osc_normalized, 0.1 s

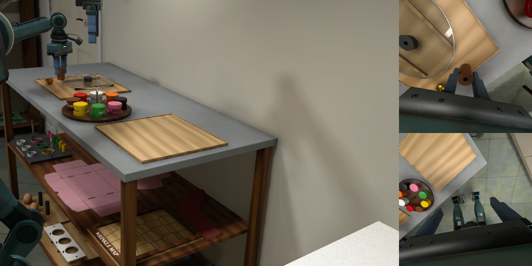R 413 -55 1168, 0 0 -100, 0 -100 0, 110. L 236 579 915, 0 1 -100, -49 -87 0, 31. Base. Camera 493 -1349 1368, 17 92 -35, 99 -16 6

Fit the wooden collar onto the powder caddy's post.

[0.000, 0.000, 0.000, 0.000, 0.000, 0.000, -1.00, 0.077, -0.119, 0.032, -0.002, -0.002, 0.068, 0.63, 0.000, 0.000, 0.000]
